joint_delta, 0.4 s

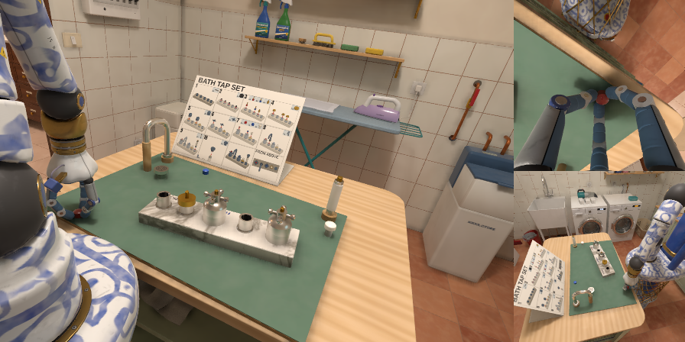R joints -57 20 -15 136 12 26 -64, 290 213 26, -1 0 -100, -9 100 0, 14, tips 0 -12 146, 17 10 147, -13 7 146. Torso joints 539. Base. Camera -48 -334 440, 84 33 -44, 42 -90 13

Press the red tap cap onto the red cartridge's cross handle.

R517385449507429598506486t500520488i472484482m525486482 B500500500
